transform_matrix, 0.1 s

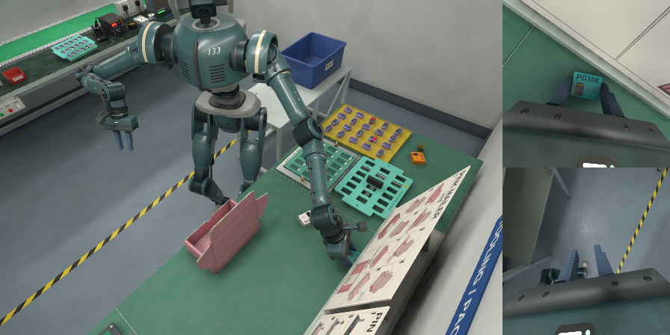R 388 -237 969, 34 4 -94, 14 -99 1, 30. L 531 627 822, 2 52 -86, 100 -4 -1, 50. Base. Camera 1033 512 1755, -63 -24 -74, -30 95 -6
right matrix: 0.931 0.143 0.336 0.388 0.136 -0.990 0.042 -0.237 0.339 0.007 -0.941 0.969; gripper: 0.030
left matrix: 0.042 0.999 0.017 0.531 0.855 -0.044 0.516 0.627 0.517 -0.007 -0.856 0.822; gripper: 0.050
base: 0.000 0.000 0.000

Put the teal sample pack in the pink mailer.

right matrix: 0.931 0.143 0.336 0.388 0.136 -0.990 0.042 -0.236 0.338 0.006 -0.941 0.969
left matrix: 0.041 0.999 0.018 0.531 0.855 -0.044 0.517 0.627 0.517 -0.006 -0.856 0.822; gripper: 0.047
